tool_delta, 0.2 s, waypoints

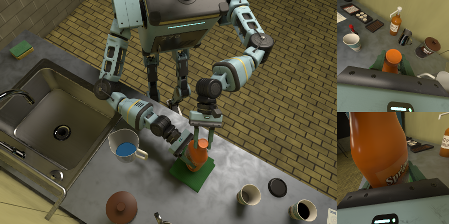R 210 1022 281, 77 11 -62, -63 -1 -78, 73. L 195 881 290, -4 56 -83, -100 -1 5, 38. Camera 1138, 7 90 43, 100 -8 0

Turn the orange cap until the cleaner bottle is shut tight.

R497501500500500501490 L499500501475499519490
